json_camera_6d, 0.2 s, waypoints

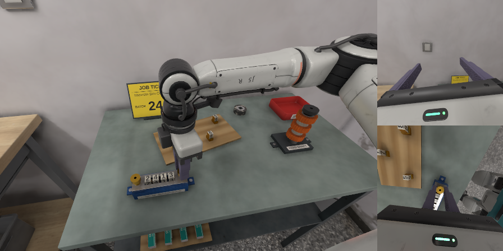R -18 121 445, 0 75 66, 37 62 -69, 25. L -386 -147 153, -2 -61 79, 97 -19 -12, 128. Base. Head -20 41. Camera 452, 0 -75 -66
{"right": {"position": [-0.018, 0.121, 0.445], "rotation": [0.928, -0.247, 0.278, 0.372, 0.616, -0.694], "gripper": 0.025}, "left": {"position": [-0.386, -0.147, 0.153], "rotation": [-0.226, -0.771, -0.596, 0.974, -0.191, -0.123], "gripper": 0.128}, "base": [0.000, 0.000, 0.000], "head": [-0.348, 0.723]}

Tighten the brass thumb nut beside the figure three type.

{"right": {"position": [-0.018, 0.120, 0.444], "rotation": [0.927, -0.249, 0.280, 0.375, 0.615, -0.693], "gripper": 0.033}, "left": {"position": [-0.387, -0.146, 0.153], "rotation": [-0.226, -0.771, -0.596, 0.974, -0.191, -0.123], "gripper": 0.128}, "base": [0.000, 0.000, 0.000], "head": [-0.347, 0.723]}
